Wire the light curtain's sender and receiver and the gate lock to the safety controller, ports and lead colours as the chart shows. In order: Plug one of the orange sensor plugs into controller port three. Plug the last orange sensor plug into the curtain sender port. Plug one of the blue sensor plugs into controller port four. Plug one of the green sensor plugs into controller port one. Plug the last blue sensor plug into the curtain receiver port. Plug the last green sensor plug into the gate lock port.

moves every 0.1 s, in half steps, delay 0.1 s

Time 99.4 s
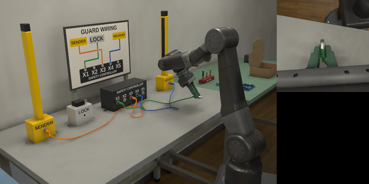C518 R572621600551583477459500409014e581540537

R466472492500462500500
R463478491500462500500
R460482490500462500500
R456486491501462502500
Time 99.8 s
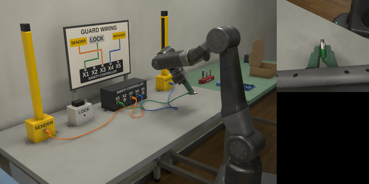C518 R563615598556583494490500400014e581538530

R455490489501462502500
R455494489500462500500
R455496489500462500500
R455498489498462501500
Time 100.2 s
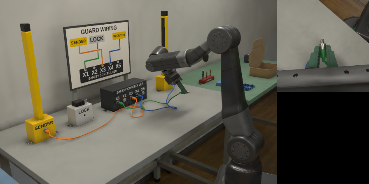C518 R554613596555583509515500401014e580538527

R455498489498462501500
R455500489501464502500
R453500488501462502500
R453500488500462500500
